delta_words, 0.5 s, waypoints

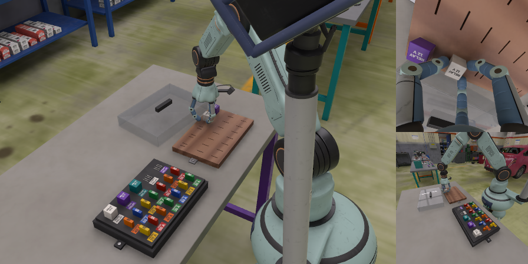R 24 866 1192, 1 100 -1, -51 -1 -86, 34, tips 0 -33 147, 16 9 147, -21 12 147. Base. Camera 904, 0 62 79, 100 0 0

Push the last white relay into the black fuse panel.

R right 0 tipaway 0 close 4t500500500i494496500m500500500 B500500500
